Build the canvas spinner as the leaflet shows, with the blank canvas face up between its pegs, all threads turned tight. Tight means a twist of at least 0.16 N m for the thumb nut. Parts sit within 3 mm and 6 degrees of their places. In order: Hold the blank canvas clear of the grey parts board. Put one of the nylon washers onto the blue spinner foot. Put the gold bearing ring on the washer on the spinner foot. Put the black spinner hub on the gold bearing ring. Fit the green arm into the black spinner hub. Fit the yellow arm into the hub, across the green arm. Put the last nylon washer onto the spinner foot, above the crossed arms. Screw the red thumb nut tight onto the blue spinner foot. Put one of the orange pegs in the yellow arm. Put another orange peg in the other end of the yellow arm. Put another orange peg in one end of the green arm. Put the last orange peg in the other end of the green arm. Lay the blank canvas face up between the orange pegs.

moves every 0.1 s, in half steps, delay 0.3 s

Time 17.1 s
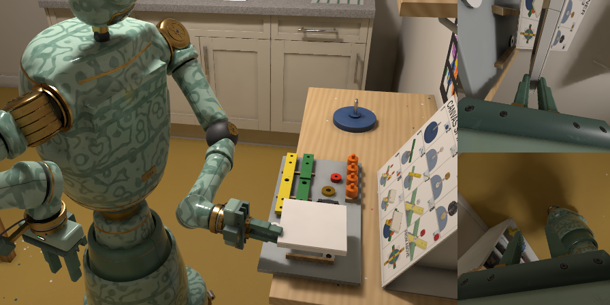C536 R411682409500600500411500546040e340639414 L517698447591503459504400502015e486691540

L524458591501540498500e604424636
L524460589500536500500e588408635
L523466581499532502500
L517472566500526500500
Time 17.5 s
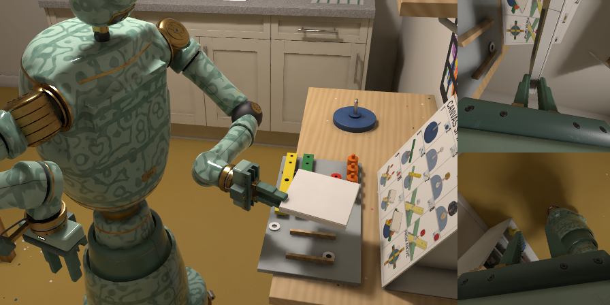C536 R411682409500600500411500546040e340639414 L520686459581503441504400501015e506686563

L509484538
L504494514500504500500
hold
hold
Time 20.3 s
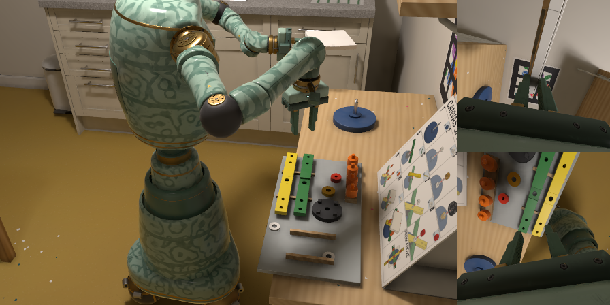C536 R540682525500600499406499467040e489639479 L567678656599502488503400503015e481668731

hold
hold
hold
hold
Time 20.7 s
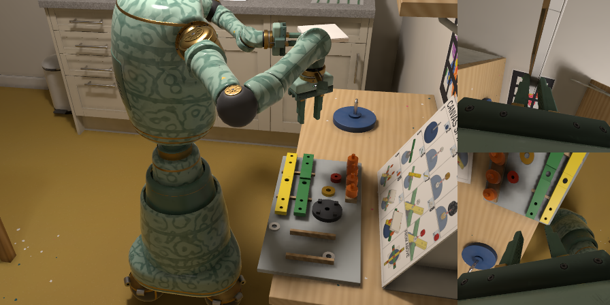C536 R545682538500600499408499461040e496639487 L564678671600502494502400503015e475668738

hold
hold
hold
hold
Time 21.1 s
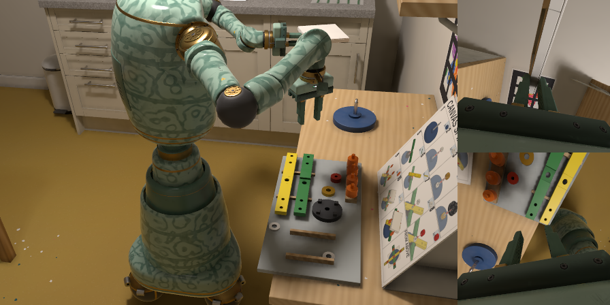C536 R545682538500600500408500461040e496639486 L564677670600502494502400503015e475668737

R497500463500510500500
R495500423500518500500
R491500395500526500500
R490498386500528500500
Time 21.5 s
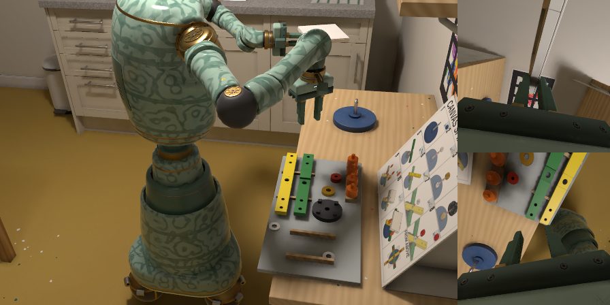C536 R545682537500600500408500461040e496639486 L564677670600502494502400503015e475668737

R491498382500528500500e433514493
R492498380500528500500e444512497
R492500380498530499500e456508499
R491500382498530499500e466500500
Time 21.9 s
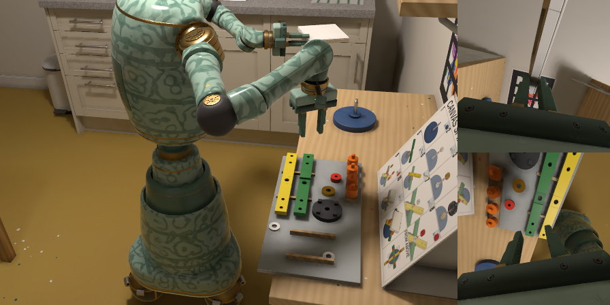C536 R544682519500600500403500476040e483642484 L564677670600502494502400503015e475668737

R491500382498528499500e477498501
R492500380498528499500
R493500382498528499500
R493498382498530499500
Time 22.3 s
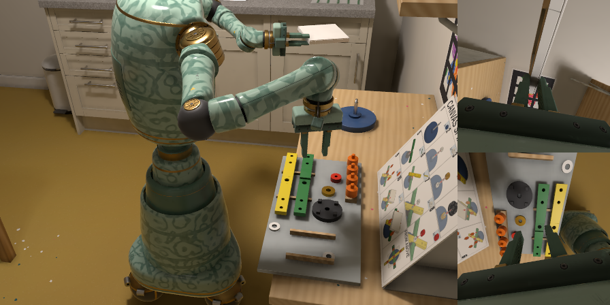C536 R542682494500600500400500497040e473644484 L564677670600502494502400503015e475668737

R493500382498530499500
R493508382498528499500
R495536398498526499500
R495566417498524499500
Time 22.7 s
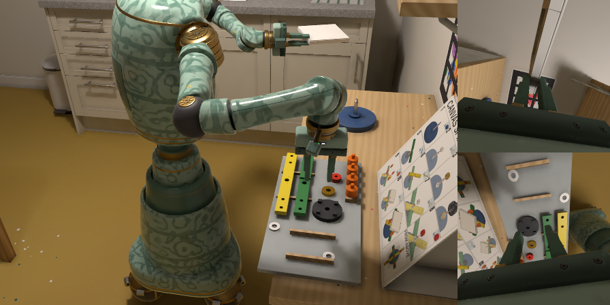C536 R541682470500600501401500517040e472641483 L564677670600502494502400503015e475668737

R498592445498516499500e518530502 Le499500502
R499602468e515538505
R500592485
R500574494
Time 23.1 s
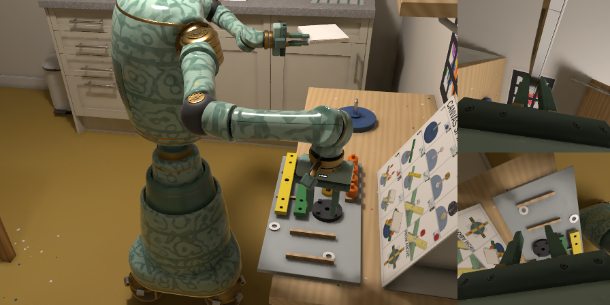C536 R539689449499600501406499535040e477641483 L564677670600502494502400503015e475668737

R501542498
hold
R500500500
hold
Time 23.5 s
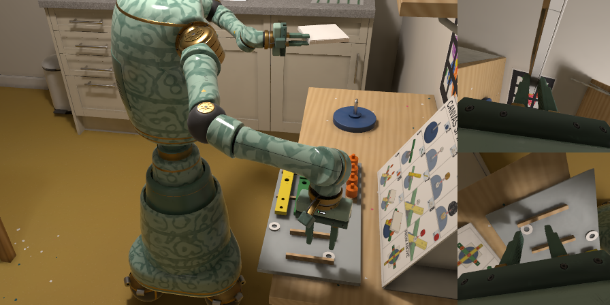C536 R539707445499600501407499538040e480647484 L564677670600502494502400503015e475668737

hold
hold
R520500504
R537502508
R532500506
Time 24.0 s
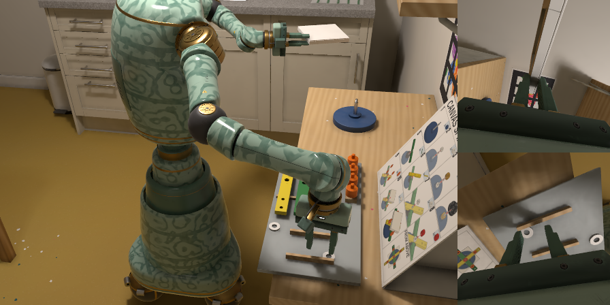C536 R539710445500600500407500538040e480647484 L564677670600502494502400503015e475668737

hold
R500498500
hold
R500502500
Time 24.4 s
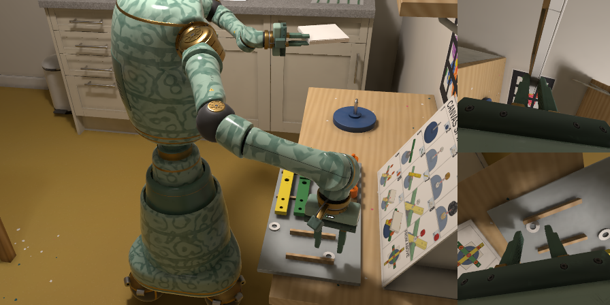C536 R545711446500600500407499537040e485646485 L564678670600502494503400503015e475668737

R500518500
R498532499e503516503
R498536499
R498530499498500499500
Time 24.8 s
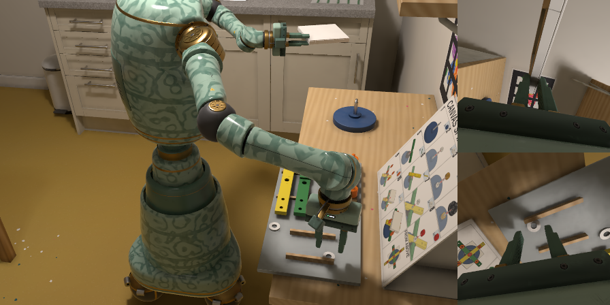C536 R545711446500600500407500537040e485646485 L564677670600502494502400503015e475668737

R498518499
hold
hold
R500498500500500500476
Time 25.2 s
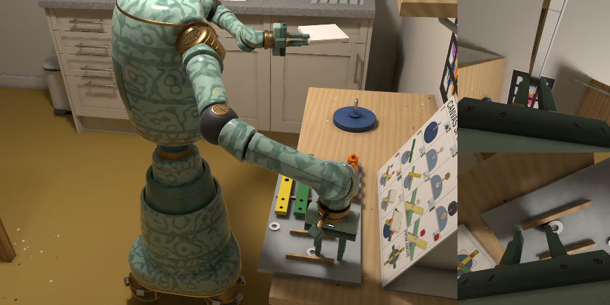C536 R545718446500600500407500537040e486649485 L564677670600502494502400503015e475668737

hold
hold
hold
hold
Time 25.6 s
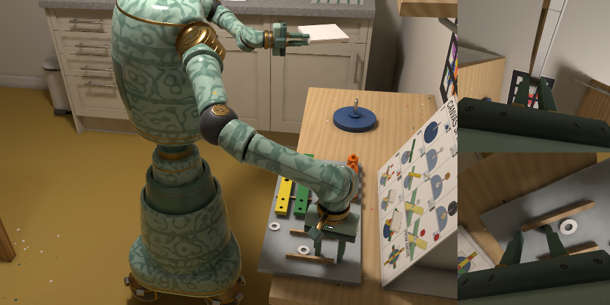C536 R544718446500600500407500537038e486649485 L564677670600502494502400503015e475668737

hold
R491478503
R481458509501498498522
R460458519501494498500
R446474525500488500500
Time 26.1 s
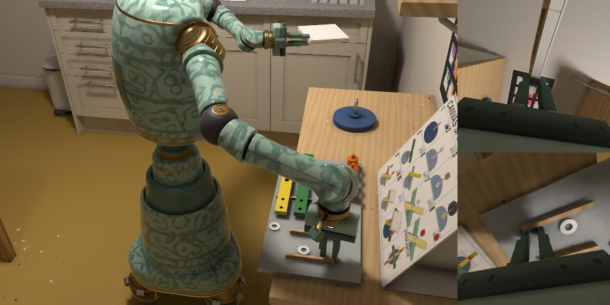C536 R544718446500600500407500537016e486649485 L564677670600502494502400503015e475668737

R444486524500488500500e433506500
R454494521502490501500e446510504
R471498512
hold
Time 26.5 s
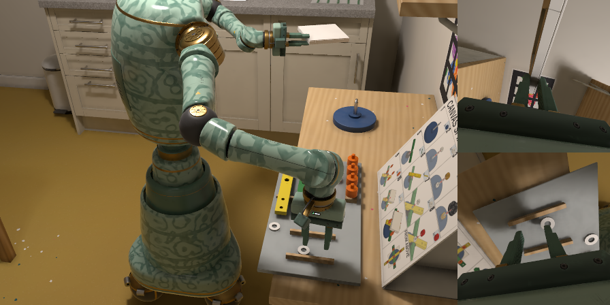C536 R536711450501600499405501532038e475648484 L564677670600502494502400503015e475668737

hold
hold
R497518501
R496536501497500501500
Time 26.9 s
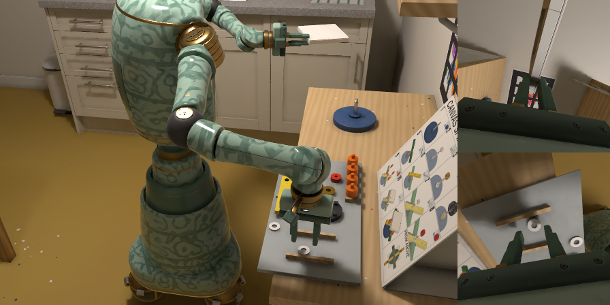C536 R531710452501600500404501529038e467649485 L564677670600502494502400503015e475668737

R498540499
R501530498
R500516500
hold
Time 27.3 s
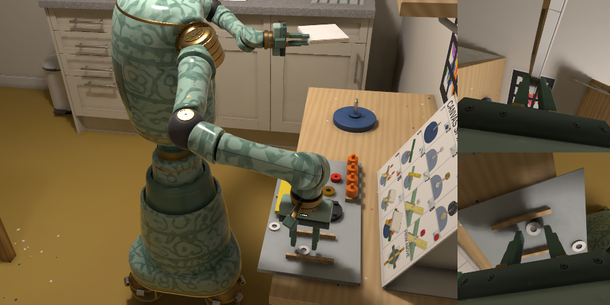C536 R531715452500600499404500529038e468650485 L564677670600502494502400503015e475668737

hold
R498500499501500498478
hold
R500500500500500500500
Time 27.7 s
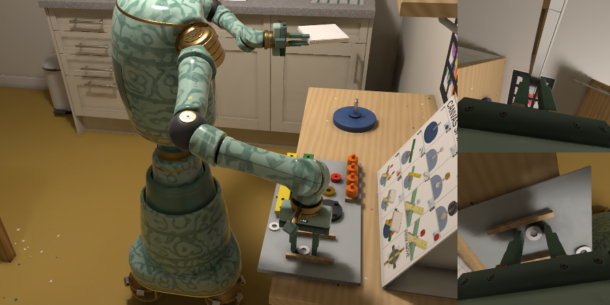C536 R531718452500600499404500529038e468652485 L564677670600502494502400503015e475668737

hold
hold
hold
R498472499e496494499
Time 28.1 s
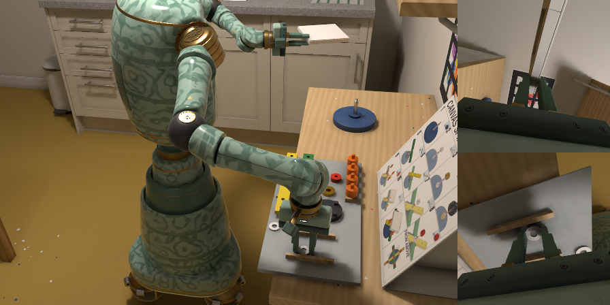C536 R531718452500600499404500529026e468652485 L564677670600502494502400503015e475668737

R499442504e490480497
R505416516e491468495
R513408531e498466493
R527426561502498501500e504478495
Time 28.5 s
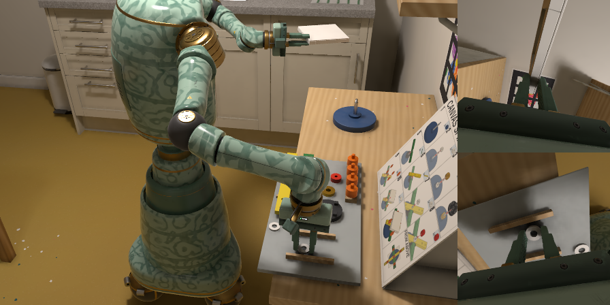C536 R531717451500600499404500529026e468651485 L564677670600502494502400503015e475668738

R538452585502496501500e512490495
R546478600502496501500e520498498
R547492605502496501500e530502499
R548498607500496500500e536504499
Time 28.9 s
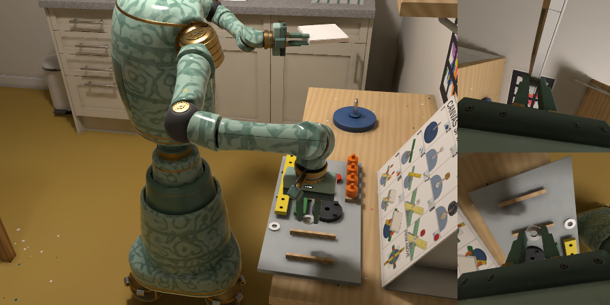C536 R535699460500600499404501529026e466646484 L564677670600502494502400503015e475668737

R548498607500496500500e544502499
R548498607502496501500e552496500
R548498607502496501500e558494502
R548498607502496501500e568490505
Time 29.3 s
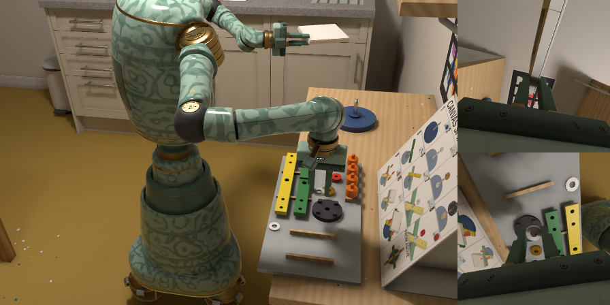C536 R545697482500600499403501526026e472646484 L564677670600502494502400503015e475668737

R548498605501496498500e571484508
R548498607501496498500e577478514
R548500607503496499500
R548498605503496499500
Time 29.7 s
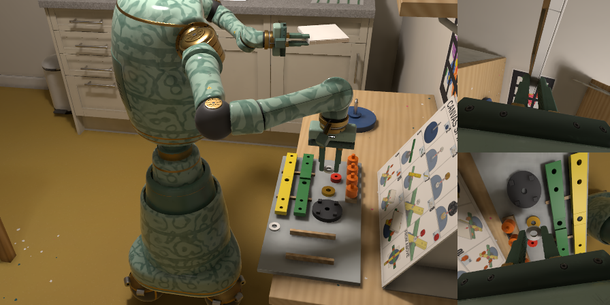C536 R555697504499600499403500523026e484644484 L564677670600502494502400503015e475668737

R548500605500496500500
R548498607500496500500
R547498609503496499500
R548498607503496499500
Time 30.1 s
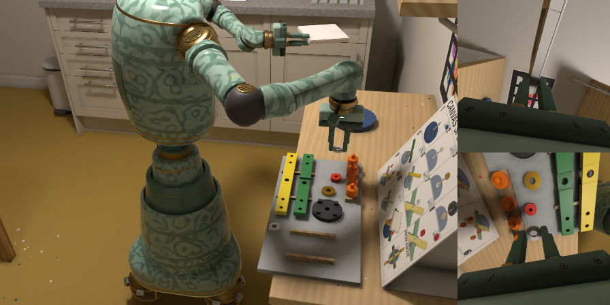C536 R565697526500600499402500521026e501638488 L564677670600502494502400503015e475668737

R548498605
R550498608501496498500e583472575
R549498610501496498500
R550498608503496499500
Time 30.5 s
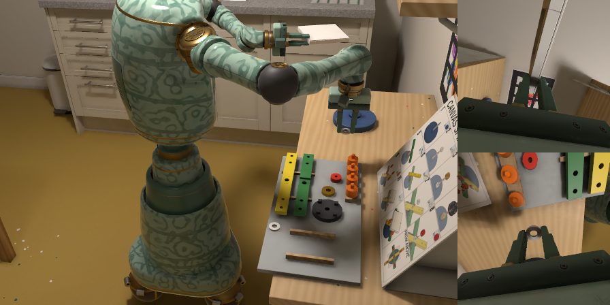C536 R574697548500600499402500518026e520631498 L564677670600502494502400503015e475668737

R548498605503496499500
R547498605503496499500
R545498602501496498500
R541498590501496498500
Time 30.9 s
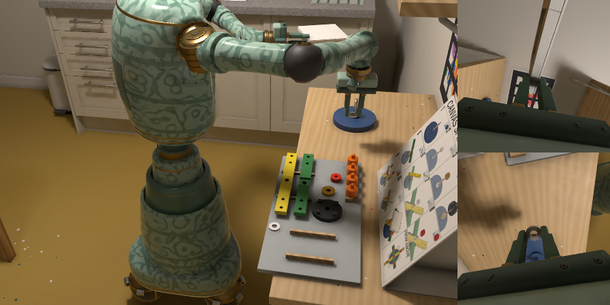C536 R584697570499600500401500515026e536627515 L564677670600502494502400503015e475668737

R532498571
R519498540
R508498513
hold
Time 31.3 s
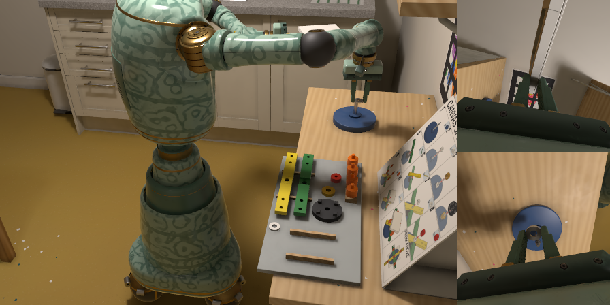C536 R593697589500600499401500513026e547627534 L564678670600502494502400503015e475668737

hold
R496504511
R493510521
R493510523499498502500
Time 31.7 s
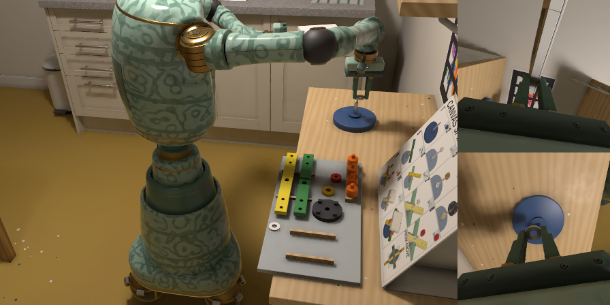C536 R595697592500600500401500513026e549627539 L564677670600502494502400503015e475668737

R495508517
R497512510
R499516504
R500518500
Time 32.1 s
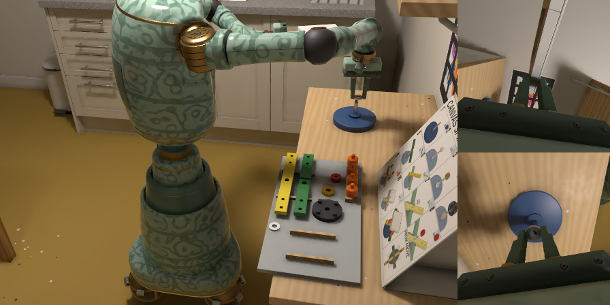C536 R594699596499600500401499512026e549628542 L564677670600502494502400503015e475668737

R500518500
R498516499
R498512499
hold
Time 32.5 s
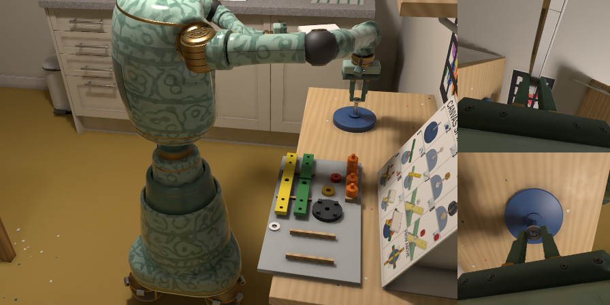C536 R594702597499600500401499512026e550630543 L564677670600502494502400503015e475668737

hold
R501500498
hold
R501502498
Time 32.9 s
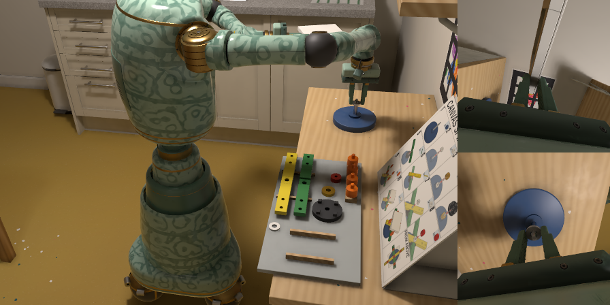C536 R594705597499600500401499512026e550631543 L564677670600502494502400503015e475668737

R501516498
R501532498
R501542498
R501540498
R501530498
R501518498
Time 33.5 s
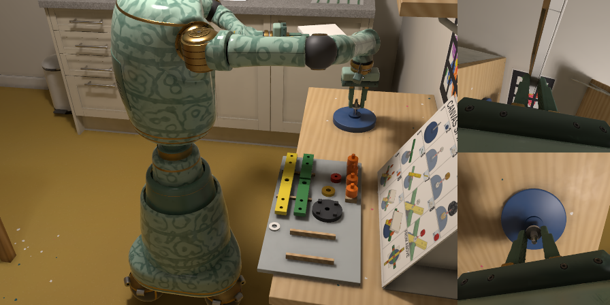C536 R594708597499600500401499512026e550633544 L564677670600502494502400503015e475668737

R501508498
hold
hold
R501504498500502500512
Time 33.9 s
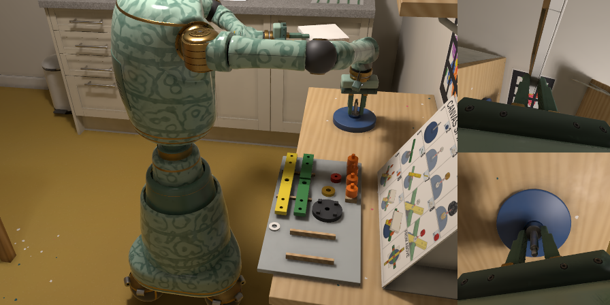C536 R594714597499600500401499512026e551637544 L564677670600502494502400503015e475668737

hold
R500502500500500500500
hold
hold
hold
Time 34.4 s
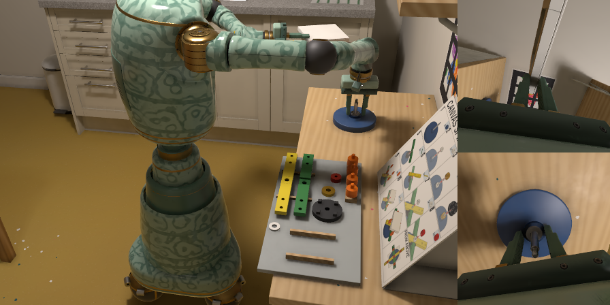C536 R594715597499600500401499513038e551637544 L564677670600502494502400503015e475668737

R500464500
R497430495500500500510
R488412477500498500500
R478422451500496500500
R468450423500494500500
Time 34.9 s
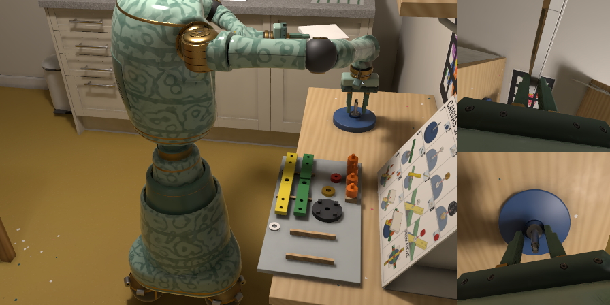C536 R594710597500600500401500512040e550636544 L564678670600502494502400503015e475668737

R461480404500492500500
R456496394500492500500
R456500394500492500500
R454500393499492502500
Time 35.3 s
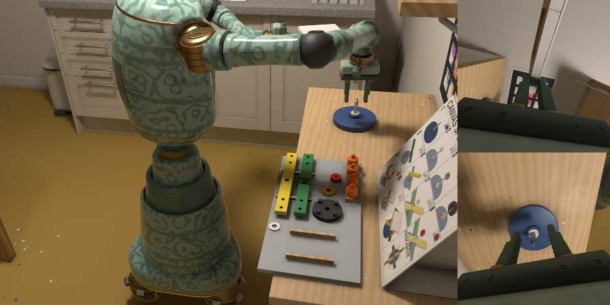C536 R590698588500600500400500510048e547627533 L564677670600502494502400503015e475668737

R454500393499492502500
R456500394499492502500
R457500392498490499500
R456500394498490499500
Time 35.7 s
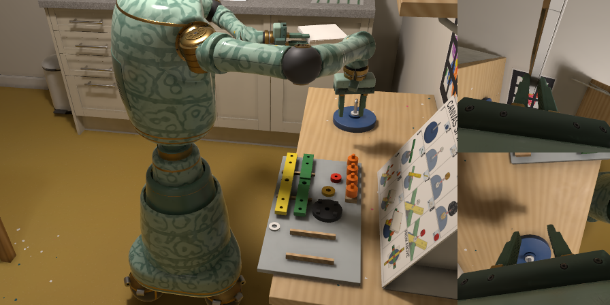C536 R581697567500600500400500504048e535627513 L564677670600502494502400503015e475668737

R454500393499492502500
R455500391499492502500
R455500391500492500500
R454500393498492499500
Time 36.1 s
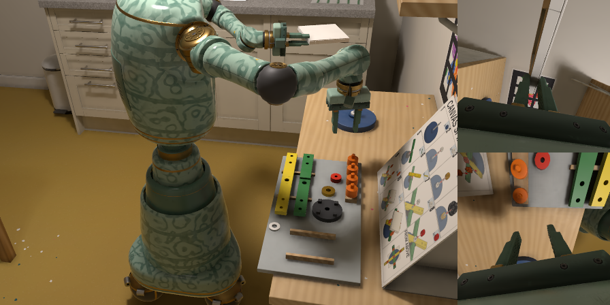C536 R571697542501600500400501497048e519631498 L564677670600502494502400503015e475668737

R456504394497492501500e414542473
R459514399497492501500e424538480
R464528409499492502500e435532488
R472542435e454524494
